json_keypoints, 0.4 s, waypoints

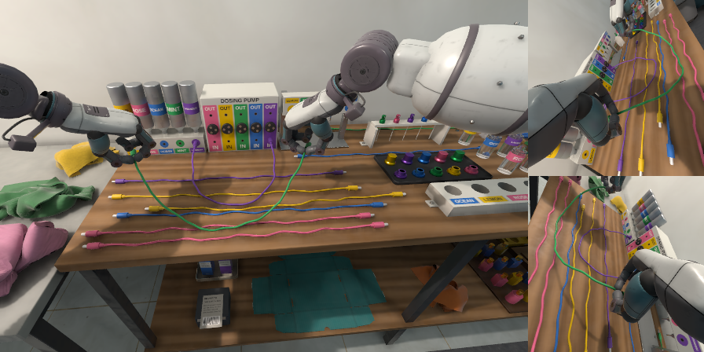R 772 -156 915, 14 -18 -97, 51 86 -8, 0, tips 24 48 134, 27 67 135, 9 54 89. L 767 264 918, 25 0 -97, -48 87 -13, 0, tips 24 -48 134, 27 -67 136, 9 -55 89. Base. Head -5 38. Camera 262 -7 1248, 78 -6 -62, -8 -100 0
{"right": {"points": [754.2, -134.6, 1032.2, 766.4, -164.5, 916.2, 776.6, -147.4, 914.6], "thumb": [24.4, 47.5, 133.7], "index": [27.4, 67.4, 135.5], "middle": [8.5, 54.1, 88.9]}, "left": {"points": [737.1, 264.1, 1033.7, 762.5, 272.4, 916.3, 772.2, 255.1, 918.9], "thumb": [24.2, -48.3, 134.0], "index": [27.5, -67.0, 135.7], "middle": [9.0, -54.5, 88.6]}, "base": [0.0, 0.0, 0.000], "head": [-0.080, 0.666]}

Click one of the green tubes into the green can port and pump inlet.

{"right": {"points": [832.9, -28.7, 997.5, 860.6, -35.8, 880.5, 863.7, -16.1, 881.8], "thumb": [25.2, 51.6, 131.2], "index": [28.3, 64.4, 134.5], "middle": [8.5, 54.2, 89.1]}, "left": {"points": [826.5, 250.1, 995.2, 857.7, 238.2, 879.5, 860.2, 218.8, 883.9], "thumb": [25.1, -53.0, 131.7], "index": [28.3, -62.5, 133.4], "middle": [8.9, -54.6, 88.8]}, "base": [0.1, 0.0, 0.000], "head": [-0.079, 0.666]}
